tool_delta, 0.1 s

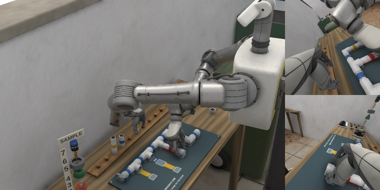R 150 1205 1414, 31 92 -22, -58 0 -81, 30, tips 13 18 134, 17 82 136, 7 48 73, -11 45 65. L -53 1136 1515, 9 99 -5, -48 0 -88, 31, tips 13 -18 134, 16 -84 136, 7 -47 80, -11 -44 72. Base. Camera 1245, -2 52 85, 100 4 0

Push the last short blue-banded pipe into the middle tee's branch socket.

R505499476500500500499t500501500i500501500m500500506r500499506 L479518496500484495499t499500500i500500500m499500500r500500500 B500500500
